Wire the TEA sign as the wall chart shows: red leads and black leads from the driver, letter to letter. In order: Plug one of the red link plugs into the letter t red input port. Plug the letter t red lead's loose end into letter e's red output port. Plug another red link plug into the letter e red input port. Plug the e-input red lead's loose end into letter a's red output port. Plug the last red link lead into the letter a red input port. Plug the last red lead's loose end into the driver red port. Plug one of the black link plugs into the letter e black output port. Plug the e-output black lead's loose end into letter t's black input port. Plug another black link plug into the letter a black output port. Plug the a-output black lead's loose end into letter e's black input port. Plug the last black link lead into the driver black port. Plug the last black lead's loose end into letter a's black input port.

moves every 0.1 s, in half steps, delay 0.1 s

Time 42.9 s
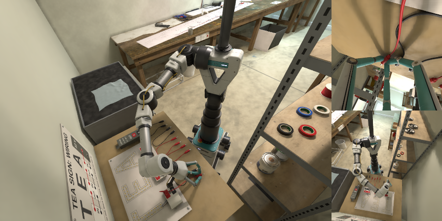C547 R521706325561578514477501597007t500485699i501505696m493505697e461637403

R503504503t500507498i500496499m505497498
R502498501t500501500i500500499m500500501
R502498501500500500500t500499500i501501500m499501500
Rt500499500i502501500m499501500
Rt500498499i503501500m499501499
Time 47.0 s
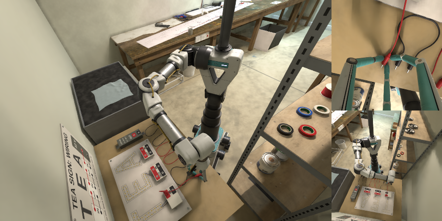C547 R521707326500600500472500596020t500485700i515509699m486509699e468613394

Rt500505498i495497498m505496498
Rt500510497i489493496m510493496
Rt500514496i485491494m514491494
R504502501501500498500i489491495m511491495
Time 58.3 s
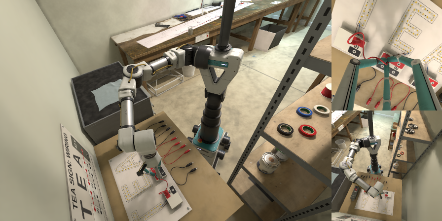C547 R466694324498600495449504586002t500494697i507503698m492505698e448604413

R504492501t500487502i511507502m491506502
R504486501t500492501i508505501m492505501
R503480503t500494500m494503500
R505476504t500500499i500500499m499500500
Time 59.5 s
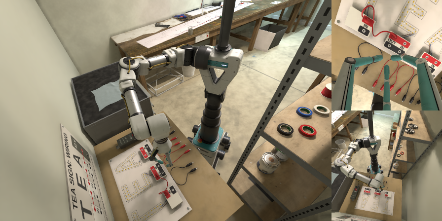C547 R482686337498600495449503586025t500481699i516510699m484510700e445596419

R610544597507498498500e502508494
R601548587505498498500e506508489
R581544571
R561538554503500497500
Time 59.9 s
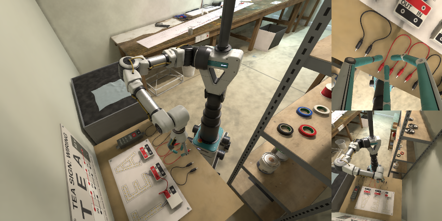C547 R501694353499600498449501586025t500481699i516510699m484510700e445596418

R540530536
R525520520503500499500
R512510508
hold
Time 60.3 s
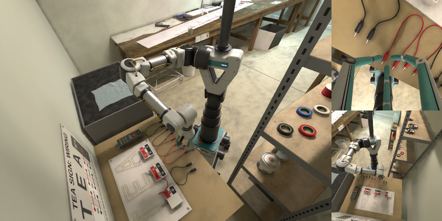C547 R509699361500600499449500586025t500481699i516510699m484510700e446598416

R504500501
hold
hold
R502506501
R502514501
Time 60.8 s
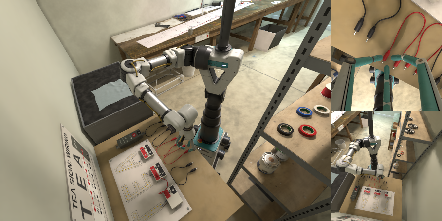C547 R510700361500600500449500586025t500481699i516510699m484510700e447598416

R502524501
R502530501
R502530501502498501500
R502526501
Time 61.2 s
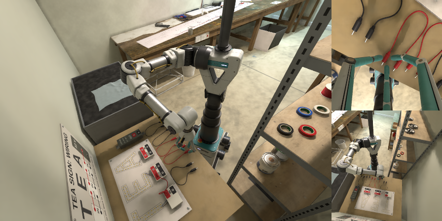C547 R510704361500600500449500586025t500481699i516510699m484510700e447601415

hold
R502506501
hold
Rt500504500i497498500m504497500
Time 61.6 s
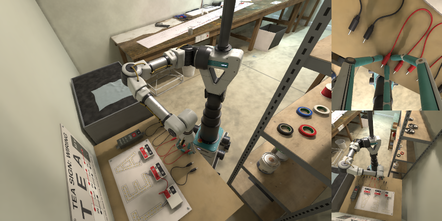C547 R510707361500600500448499585025t500481699i516510699m484510699e447602414

hold
Rt500505500i497498500
R501504503500500500500t500505500i497498500m504498500
Rt500500501i497497500m504497500
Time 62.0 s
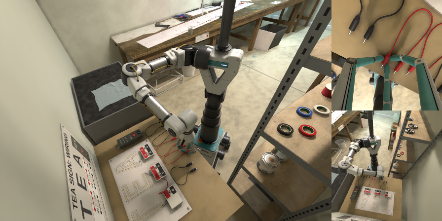C547 R510707361500600500448500585019t500484700i513508699m486508699e447603415

R501504503t500501500i500499500m501499500
Rt500506498i495496498m506496498
Rt500511496i489494495m512493495
Rt500514495i486492494m515491494
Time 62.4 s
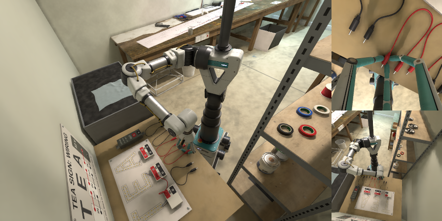C547 R510707361500600500448500585015t500485699i511507699m488508699e447603415

Rt500512496i490492496m510491495
R499502502505500493500t500513496i491492496m509491496
R496502501513500481500
R492502497519502471500
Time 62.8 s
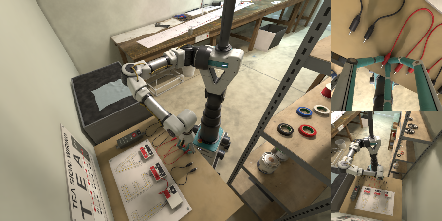C547 R510707361502600501448500585008t500486699i505507697m495507697e447603415

R491504497524502464500
R491504495524502462500
R491506497524500462500
R491508497524500462500
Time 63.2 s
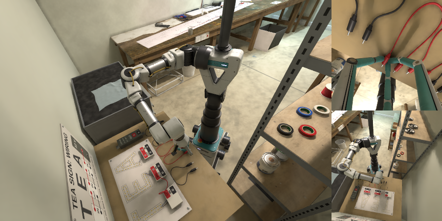C547 R510707361523596514448500586007t500486699i505507697m495507697e443611419

R492508497524502462500
R492510497524502462500
R492510497524502462500
R494508498520500469500
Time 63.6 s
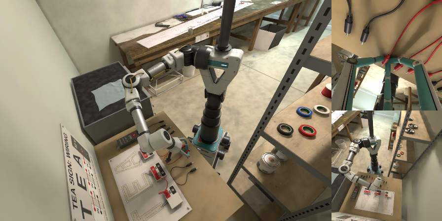C547 R509707361545585527449500586007t500486699i504507696m495507697e442622421

R498506499511500481500i494492497
hold
hold
hold
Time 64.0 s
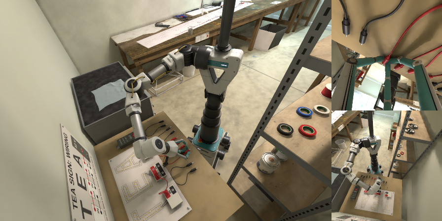C547 R509707360554578532449500586007t500486699i504507696m495507697e443628420

R503500503t500515495i493490496m511490494
R503496503t500516494i491489495m513489493
R503490503498500506500t500517494
R502480501493500513500i490489495e492468504
R495468496484500526500
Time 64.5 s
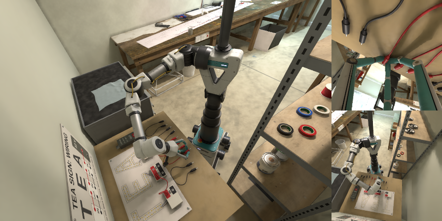C547 R509707361554578532449500586007t500486699i504506696m495506697e443628420

R486456493476502538500
R473452486469502552500
R459452479463502563500
R445460470458502570500
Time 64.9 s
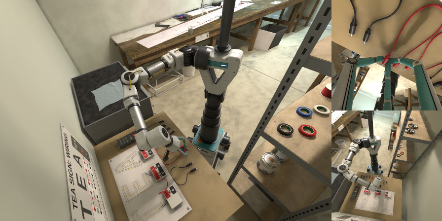C547 R505702359537591521450500587007t500486699i504507696m495506697e441615422

R436466464455502573500
R431472462455502573500
R429474460455502573500e538410477
R429476460455502573500
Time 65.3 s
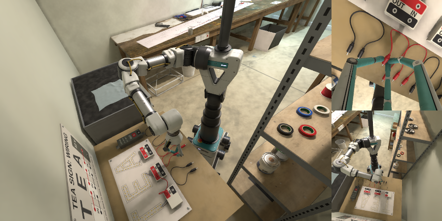C547 R491696352495600496451501587007t500486699i504506696m495506697e443597421

R427478459457502574500
R429484460457502574500
R431490461457502572500
R439498463459502566500
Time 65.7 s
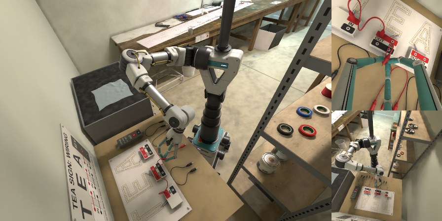C547 R475692343453584472451502587007t500486699i504506696m495506697e452585414

R446504468464502559500
R460512475471500547500
R473514482479500535500
R484514490488500521500i490488495m512489494
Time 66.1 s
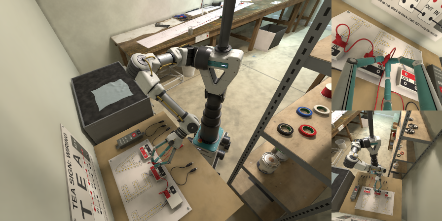C547 R463691336428555457451504587007t500486699i504506696m495506697e463588402

R493510495493502513500
hold
hold
hold
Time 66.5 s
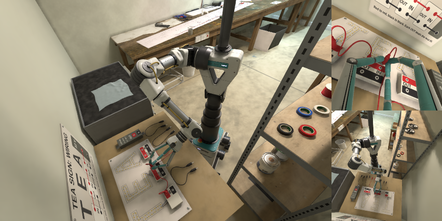C547 R461692334423545455451504587007t500486699i504506697m495506697e466592398

hold
R503502503
R503504503498500499500
R501506503
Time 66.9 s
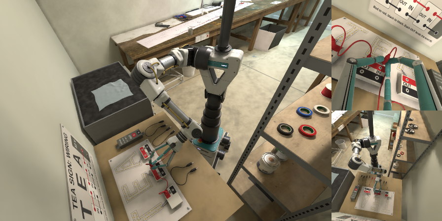C547 R461693335423545455451504587007t500486699i504506697m495506697e467592398

R502506501498500499500
R502510501498500499500
R504514501
R504516501
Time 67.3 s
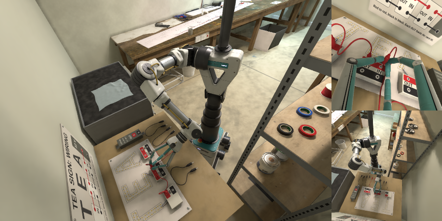C547 R461694335423544454451505587007t500486699i504506697m495506697e466594398

R502514501
R502508501i490487494m511489494
Ri488489494m513489494
hold
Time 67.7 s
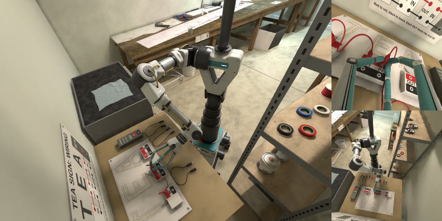C547 R461697335423544454451505587006t500486699i505506697m496506697e467596397

hold
hold
R501500503506500489500e489490513
R501500503511500481500
